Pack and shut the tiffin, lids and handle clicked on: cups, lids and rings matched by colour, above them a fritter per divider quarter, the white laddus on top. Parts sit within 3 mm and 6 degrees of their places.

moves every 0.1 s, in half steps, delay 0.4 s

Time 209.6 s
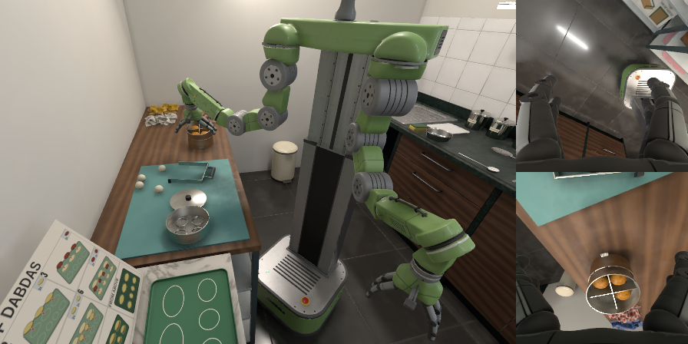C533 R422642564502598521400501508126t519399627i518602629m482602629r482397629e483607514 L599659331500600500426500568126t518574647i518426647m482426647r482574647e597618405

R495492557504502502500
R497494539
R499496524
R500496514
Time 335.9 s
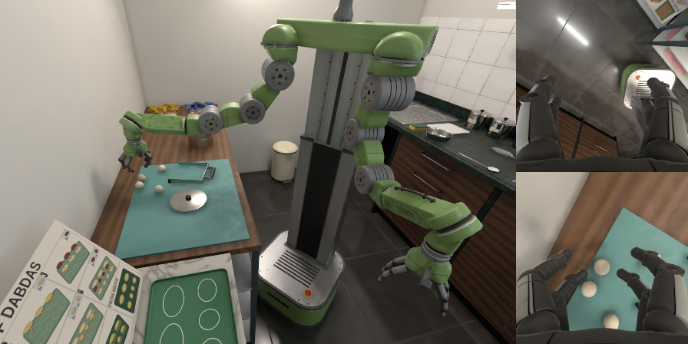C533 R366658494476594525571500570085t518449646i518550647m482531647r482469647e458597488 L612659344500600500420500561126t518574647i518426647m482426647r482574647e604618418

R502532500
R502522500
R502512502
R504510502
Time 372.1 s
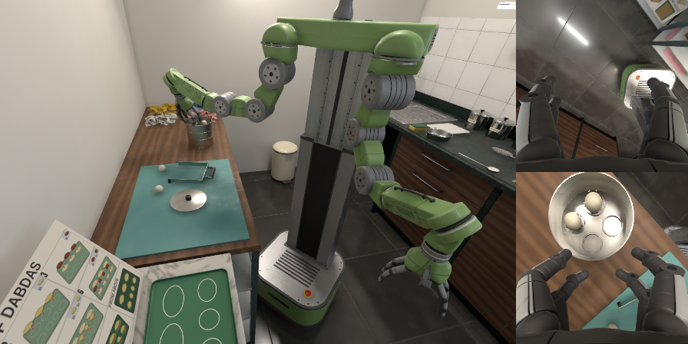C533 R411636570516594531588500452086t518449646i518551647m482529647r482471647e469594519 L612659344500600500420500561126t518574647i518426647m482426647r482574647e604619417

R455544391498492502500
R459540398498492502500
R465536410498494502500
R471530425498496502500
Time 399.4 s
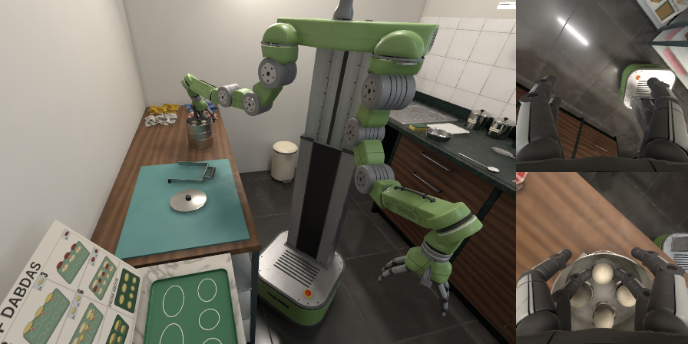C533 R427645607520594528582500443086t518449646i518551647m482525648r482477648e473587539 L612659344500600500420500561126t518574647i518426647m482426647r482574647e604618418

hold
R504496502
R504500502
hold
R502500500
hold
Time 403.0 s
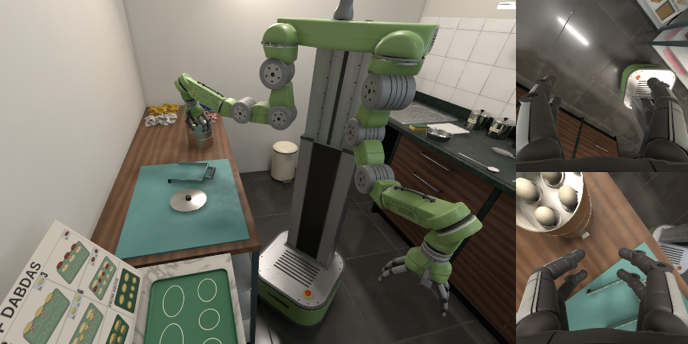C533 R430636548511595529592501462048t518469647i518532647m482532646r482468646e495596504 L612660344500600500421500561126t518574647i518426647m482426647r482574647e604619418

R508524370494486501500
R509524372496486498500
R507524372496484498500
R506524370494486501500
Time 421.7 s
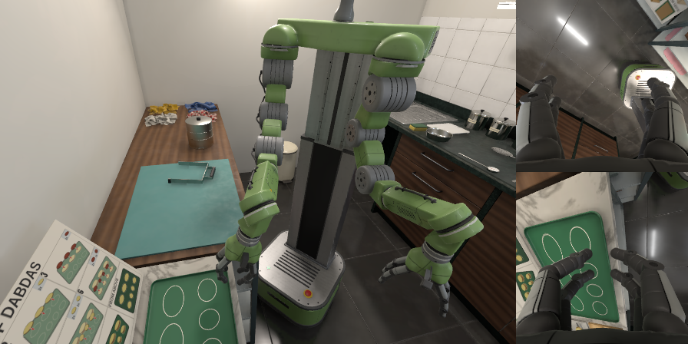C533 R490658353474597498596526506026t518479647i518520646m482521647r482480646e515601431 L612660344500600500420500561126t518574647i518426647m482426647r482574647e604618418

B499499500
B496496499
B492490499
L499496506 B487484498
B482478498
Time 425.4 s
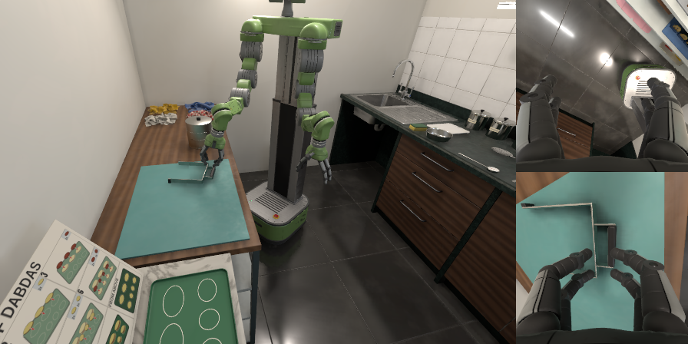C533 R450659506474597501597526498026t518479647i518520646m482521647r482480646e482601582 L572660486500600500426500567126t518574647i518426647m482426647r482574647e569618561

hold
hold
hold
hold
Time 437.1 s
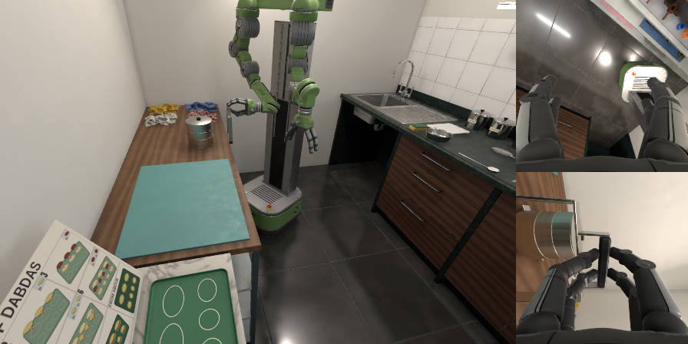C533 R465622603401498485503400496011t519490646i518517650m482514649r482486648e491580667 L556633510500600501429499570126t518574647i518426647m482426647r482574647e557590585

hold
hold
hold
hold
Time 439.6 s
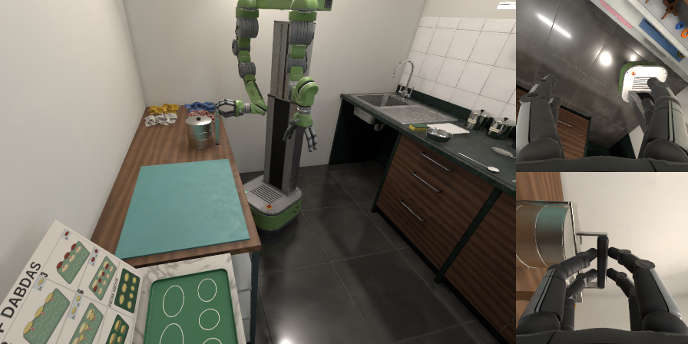C533 R449623602401497484504400492012t519487647i518515650m482514649r482485648e487583672 L556632512500600500429500571126t518574647i518426647m482426647r482574647e557590586

R424504487497496492500
R424502489495496495500
R437500492
R451500494
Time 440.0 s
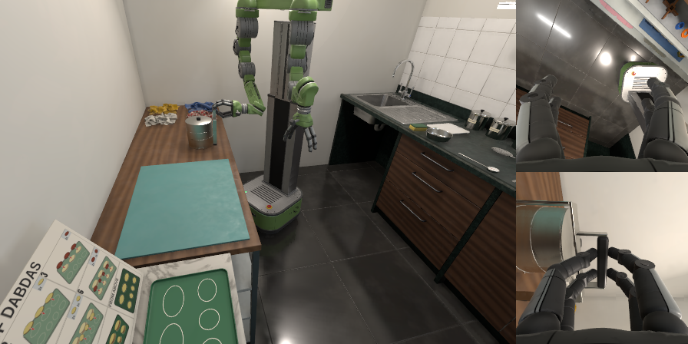C533 R441624600401498483503400493012t519487647i518516650m482514649r482485648e487583673 L556632512500600500429500571126t518574647i518426647m482426647r482574647e557590586

R463498494
R473498497
R482498498
R488498499
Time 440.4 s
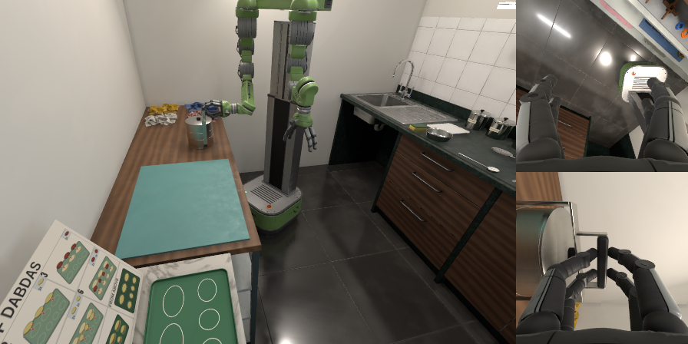C533 R427625598402500482501400495012t519487647i518516650m482514649r482485648e487584674 L556632512500600500429500571126t518574647i518426647m482426647r482574647e557590586

R492498501
hold
hold
hold
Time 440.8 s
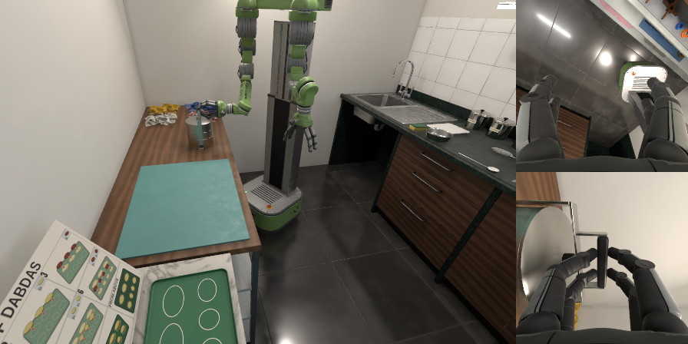C533 R422625596402500481501400495012t519487647i518516650m482514649r482485648e487584674 L556632512500600500429500571126t518574647i518426647m482426647r482574647e557590586

R498500502500500498500
R496502502
R496504502500500498500
R498504502
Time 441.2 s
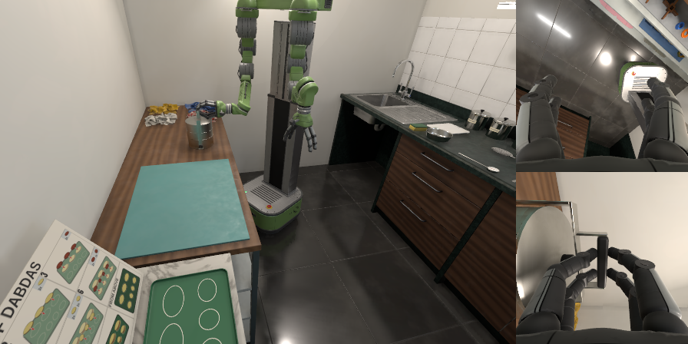C533 R422625596402500481500400495012t519487647i518516650m482514649r482485648e487584674 L556632512500600500429500571126t518574647i518426647m482426647r482574647e557590586

R498504502500500498500
R498504502
hold
R500504502
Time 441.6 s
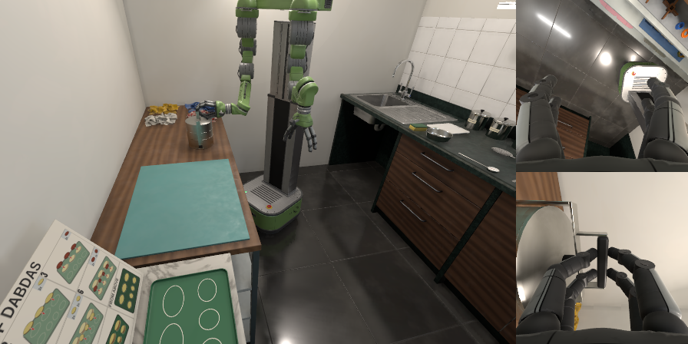C533 R421626596402502481499400495012t519487647i518516650m482514649r482485648e487585674 L556632512500600500429500571126t518574647i518426647m482426647r482574647e557590586

hold
hold
hold
R500500504502500496500
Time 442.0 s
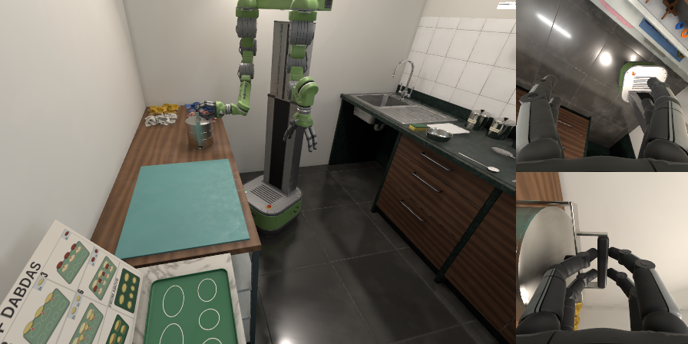C533 R421626596402502481499400495012t519488647i518516650m482515649r482486648e487585673 L556632512500600500429500571126t518574647i518426647m482426647r482574647e557590586

R502500504501500494500
R502500504501500492500
R502498504503500490500
R502498504503500490500
R502498504501500492500
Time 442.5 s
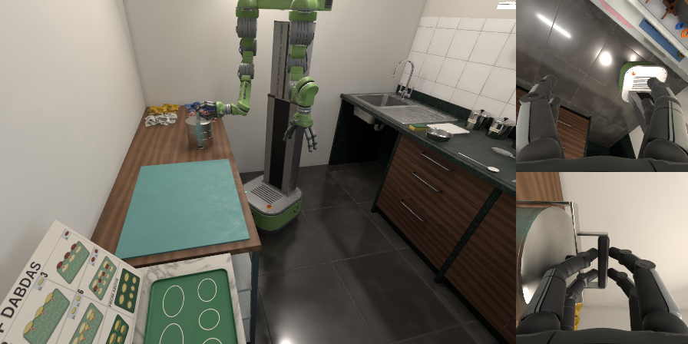C533 R422627596402504481497400495013t519488647i518516650m482515649r482486648e487584674 L556632512500600500429500571126t518574647i518426647m482426647r482574647e557590586

hold
R500498502500500498500
hold
hold
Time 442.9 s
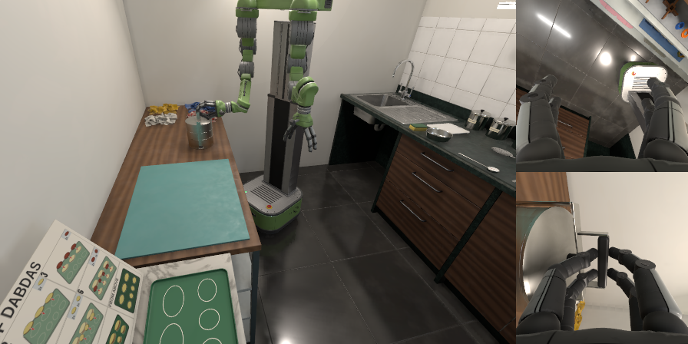C533 R422626596402511481490401493013t519488647i518516650m482515649r482486648e487582676 L556632512500600500429500571126t518574647i518426647m482426647r482574647e557590586

Rt500495500i500504500m500503500r500498500
Rt500496499i500503500r500496500
hold
Rt500495500i500504500m500503500r500498500
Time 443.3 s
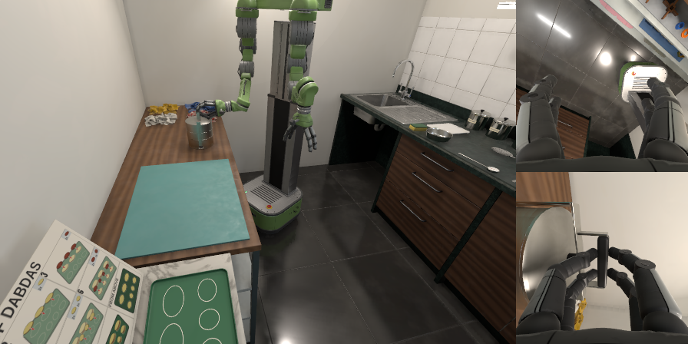C533 R422626596402512481490401493013t519488647i518516650m482514649r482486648e487582676 L556632512500600500429500571126t518574647i518426647m482426647r482574647e557590586

Rt500497500i500503499r500500499
Rt500499500m500503499r500500499
Ri500503499m500503499r500499499
Rr500500499
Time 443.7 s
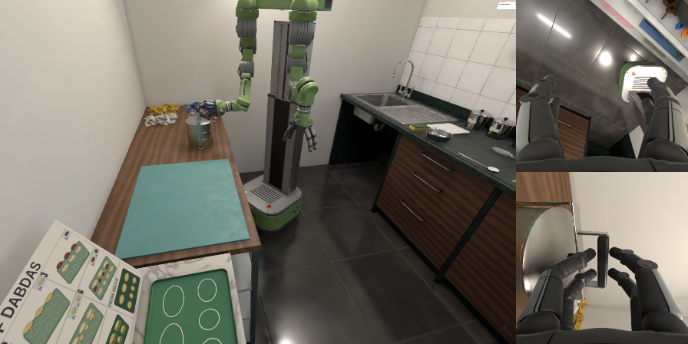C533 R422626596402512481489401493021t519483646i518520650m482517649r482482648e487582676 L556632512500600500429500571126t518574647i518426647m482426647r482574647e557590586

Ri500503499m500503499r500500499
Ri500503499m500503499
hold
Ri500502499m500503499
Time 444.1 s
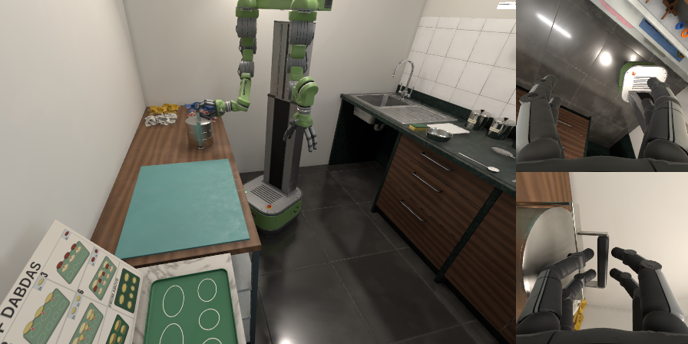C533 R422626596402512481489401493026t519481646i518523649m482521648r482482647e487582676 L556632512500600500429500571126t518574647i518426647m482426647r482574647e557590586

R500500504502500496500i500499498m500502499
R505496505505502473500
R507490505506504451500e503474528
R508486503507502439500e506482530
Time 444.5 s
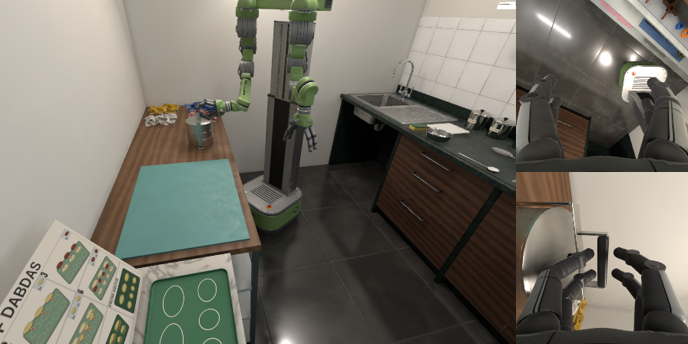C533 R422626596402512481489401493028t519482646i518526648m482523647r482483646e487582676 L556632512500600500429500571126t518574647i518426647m482426647r482574647e557590586

R508486503508502437500e506496519 Le500500500
R506484503509502439500e506500499 Le500496500
R504486502509502439500e504504479 Le500496502
R502486500508502437500
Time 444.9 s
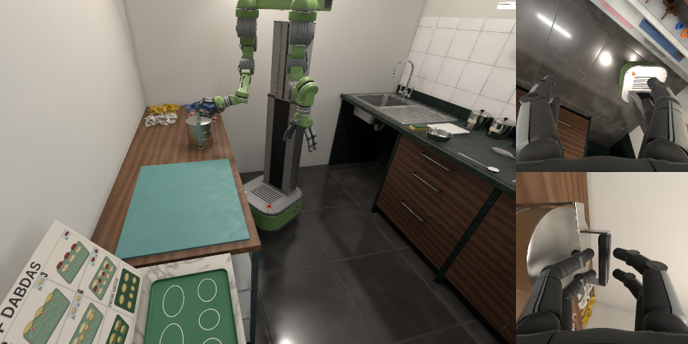C533 R423626597410540484461409490027t519482646i518524646m482525647r482482646e488578680 L556632512500600500429500571126t518574647i518426647m482426647r482574647e557591586

R500488500509502440500
R500494500505500461500
R502506502
R502512504
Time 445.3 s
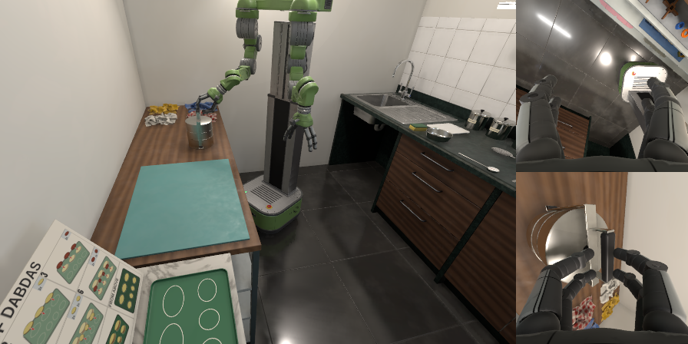C533 R425624597437576489425436486027t519482646i518524646m482525647r482482646e488578678 L556632512500600500429500571126t518574647i518426647m482426647r482574647e557590586

R502514504
R500520504i500500501m500499500
R500524504m500496500
R498526504i500496501m500494500
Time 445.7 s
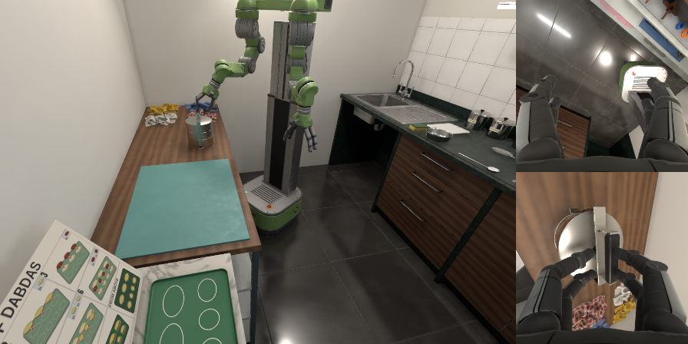C533 R425624597450586491415450484027t519482646i518525646m482525647r482482646e487576673 L556632511500600500429500571126t518574647i518426647m482426647r482574647e557590586

Ri500493501m500489499
R499518506i500489500m500485498
R499512506i500486498m500484497
R499506506
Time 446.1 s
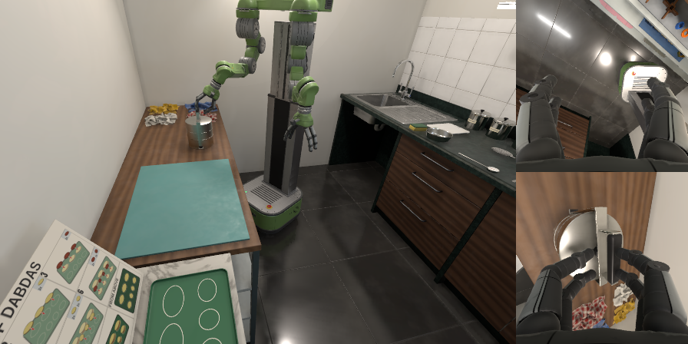C533 R426625597449585490416448485031t519482646i518528647m482529647r482482646e487576674 L556632512500600500429500571126t518574647i518426647m482426647r482574647e557590586

R499500506
R501492506i500503499m500502499
R500484504i500508499m500507500
R500484504i500509500m500510501
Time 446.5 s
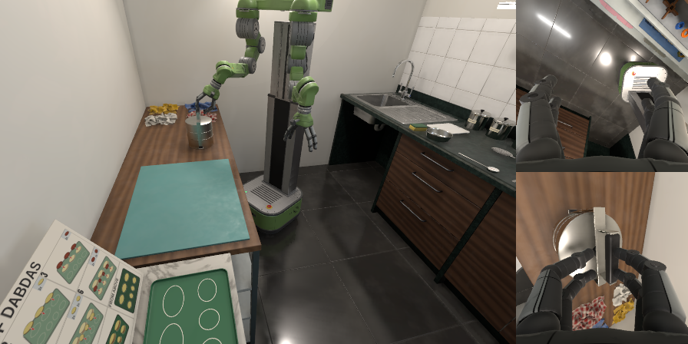C533 R425624597449585490416448485024t519482646i518521647m482522647r482482646e487576674 L556632512500600500429500571126t518574647i518426647m482426647r482574647e557590586

Ri500503500m500504500
R502498504i500499500m500499500
Ri500497500
Ri500496500m500496500
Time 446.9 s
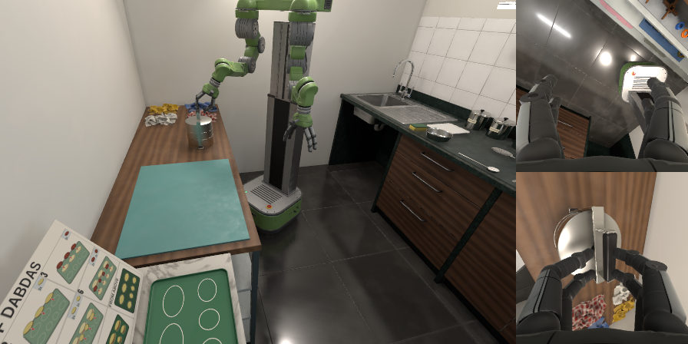C533 R425622597450586491415450484029t519482646i518526646m482526646r482482646e487575673 L556632511500600500429500571126t518574647i518426647m482426647r482574647e557590586

hold
hold
hold
hold
hold
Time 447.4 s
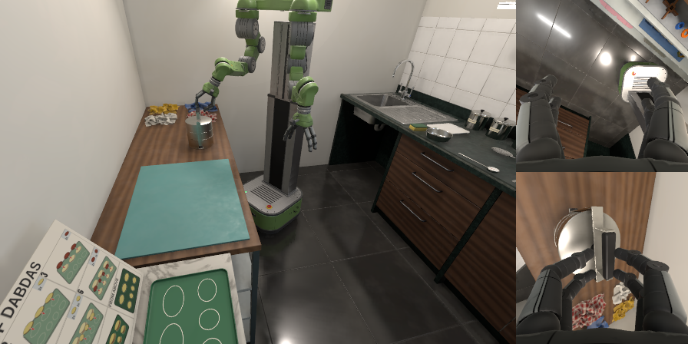C533 R425621597450586491415450484025t519482646i518523646m482523646r482482646e487575673 L556632512500600500429500571126t518574647i518426647m482426647r482574647e557590586

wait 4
R498504502
R498508502e500510498
R498508502e500516498 Le500500500
R498506504e500516498 Le500496500
R498508504e500514498 Le500494500
R500512502
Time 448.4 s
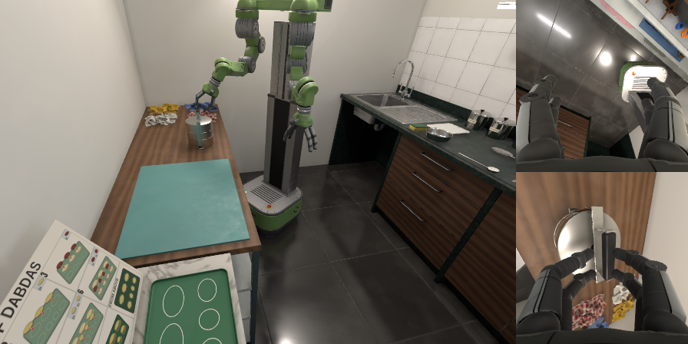C533 R425622597450586491415450484025t519482646i518523646m482523646r482482646e487575673 L556632512500600500429500571126t518574647i518426647m482426647r482574647e557590586

R502516502
R502522504i500500501m500500501
R500528504m500498501
R500534504i500496501m500496501
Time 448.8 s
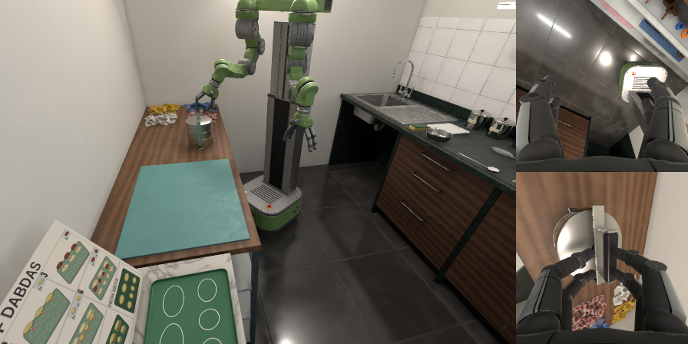C533 R425624597450586491415449485025t519482646i518523646m482523646r482482646e487578673 L556632512500600500429500571126t518574647i518426647m482426647r482574647e557589586

R498536504i500492500m500491500
Ri500489500m500488500
R496528502503500492500i500486499
R496518502
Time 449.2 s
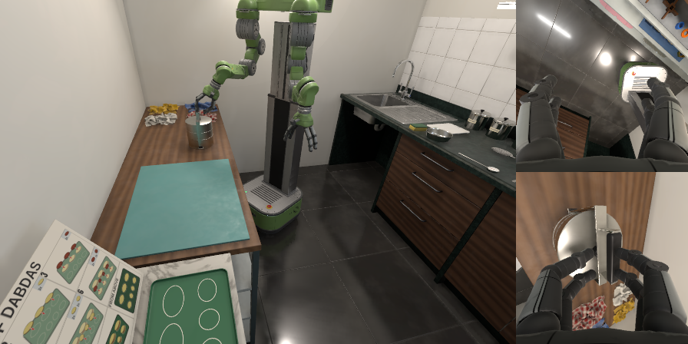C533 R425625597448585490416447485029t519482646i518527647m482527647r482482646e487579674 L556632512500600500429500571126t518574647i518426647m482426647r482574647e557589586

R496510502
R496502502
R498492502i500500498m500500498
R500482504i500503497m500502497
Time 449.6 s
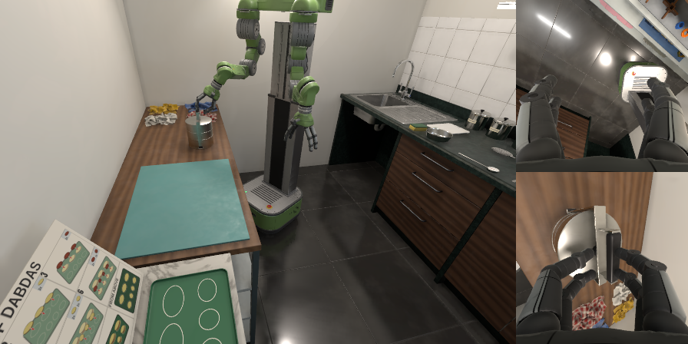C533 R425624597447585490417447485026t519482646i518524648m482524648r482482646e487579674 L556632512500600500429500571126t518574647i518426647m482426647r482574647e557589586

R502482504i500507497m500504497
Ri500503500m500502500
Ri500500501
hold
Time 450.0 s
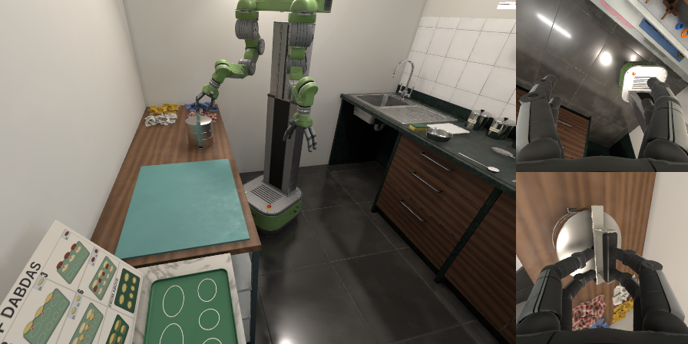C533 R425622597450586491415449485024t519482646i518522646m482522646r482482646e487578673 L555632511500600500429500571126t518574647i518426647m482426647r482574647e557589586

R502498502
R517486504i500499501
R535474508e505506511 Le500498500
R550462512e504510516
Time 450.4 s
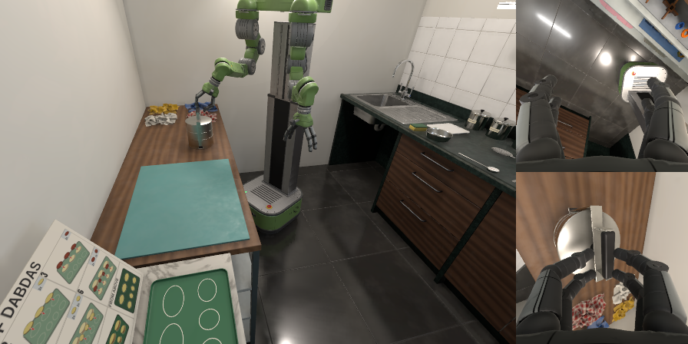C533 R425621597450586491415450485026t519482646i518524646m482523646r482482646e487578673 L556632512500600500429500571126t518574647i518426647m482426647r482574647e557589586

R558460513e504510516 Le500498500
R552462512
R539472509
R527480507
